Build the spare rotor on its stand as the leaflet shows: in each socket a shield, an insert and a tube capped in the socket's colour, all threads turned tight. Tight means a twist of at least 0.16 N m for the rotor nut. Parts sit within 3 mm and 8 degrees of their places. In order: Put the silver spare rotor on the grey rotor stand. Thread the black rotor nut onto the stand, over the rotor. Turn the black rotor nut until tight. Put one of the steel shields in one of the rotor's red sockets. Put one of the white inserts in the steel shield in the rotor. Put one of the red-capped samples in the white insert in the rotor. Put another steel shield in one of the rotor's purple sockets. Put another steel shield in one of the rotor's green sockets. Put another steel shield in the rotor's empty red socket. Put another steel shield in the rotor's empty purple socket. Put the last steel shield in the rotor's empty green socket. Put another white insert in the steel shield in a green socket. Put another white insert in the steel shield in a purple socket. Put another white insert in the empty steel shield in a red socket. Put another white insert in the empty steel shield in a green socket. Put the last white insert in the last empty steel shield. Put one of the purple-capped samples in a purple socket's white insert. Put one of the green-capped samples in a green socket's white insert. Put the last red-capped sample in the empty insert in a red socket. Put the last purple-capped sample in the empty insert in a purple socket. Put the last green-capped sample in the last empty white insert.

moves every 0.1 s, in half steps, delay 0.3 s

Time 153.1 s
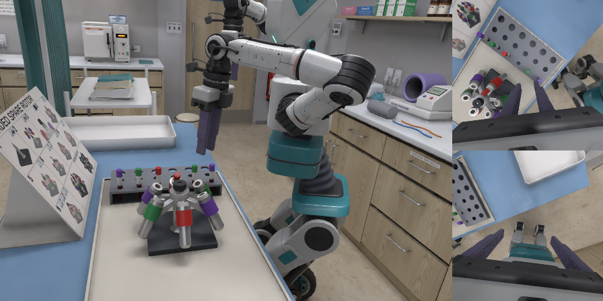C522 R505556549500600500525500597128e541503613 L493588460494600500546503589034e561527423

L502542501503500499500
L500530500
L499514502
hold
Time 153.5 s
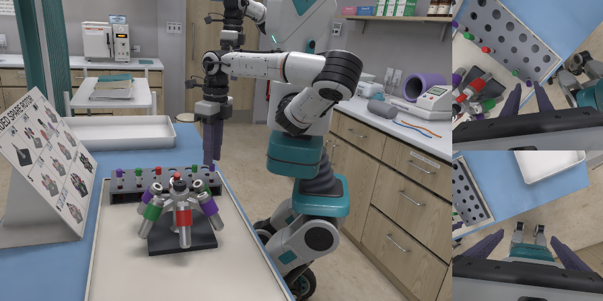C522 R505556549500600500525500597128e541503613 L496600464500600500545500590034e558528422

hold
hold
L501500503
L502500504
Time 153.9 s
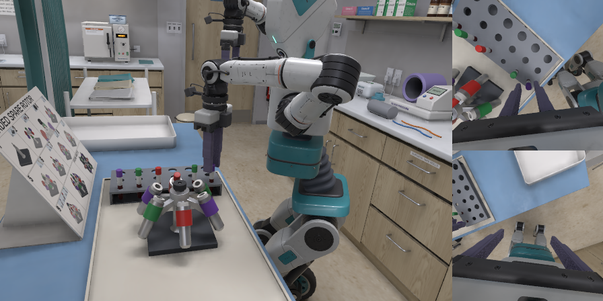C522 R505556549500600500525500597128e541503613 L495602464500600500545500590034e557528422

hold
hold
hold
L500500500500500500466
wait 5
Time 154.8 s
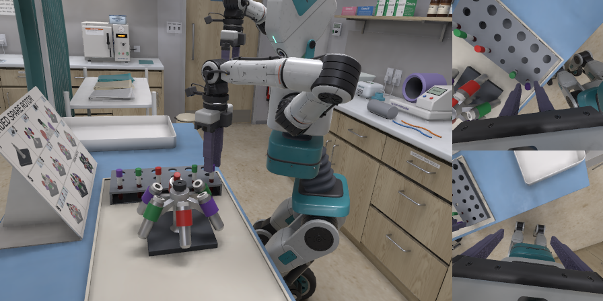C522 R505556549500600500525500597128e541503613 L496602465500600500545500590034e557528422

hold
hold
L500488500
L500464500
L500436500e509480513
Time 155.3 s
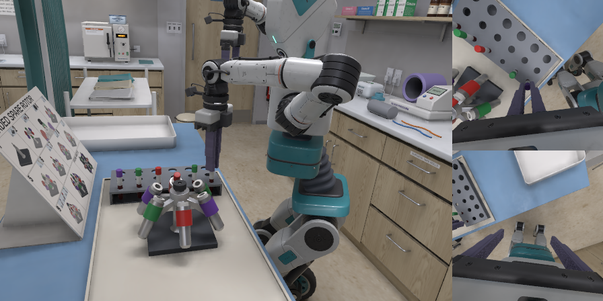C522 R505556549500600500525500597128e541503613 L496602465500600500545500590014e557528422

L499410497e510474518
L493404481500500504500
L483414459504500512500
L473432434506500520500
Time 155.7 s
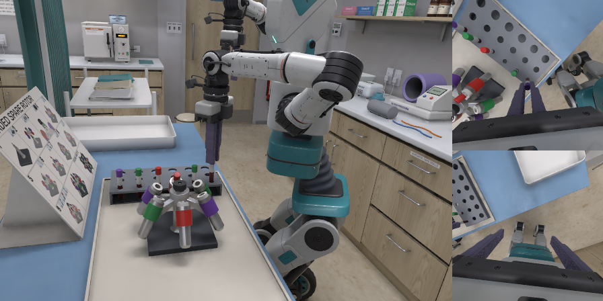C522 R505556549500600500525500597128e541503613 L496588464499600500545500590014e559525424

L466456412506500525500
L460470402506500528500e536548480
L460474399505500529500e533544485
L460476399504500531500e527542487
